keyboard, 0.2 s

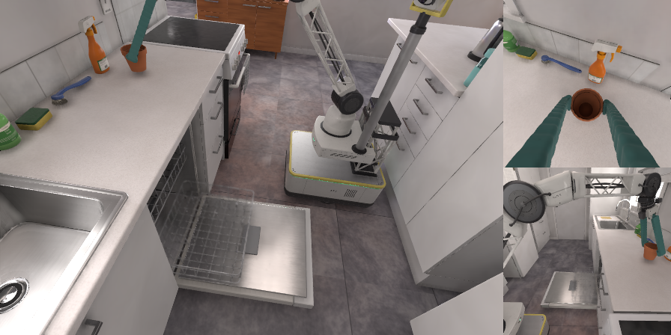R -504 465 1185, -49 87 -8, -16 0 99, 107. Camera 1472, 5 71 71, 100 -7 0

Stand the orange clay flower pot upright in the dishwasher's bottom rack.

> d21 r26 s22 q1 x14
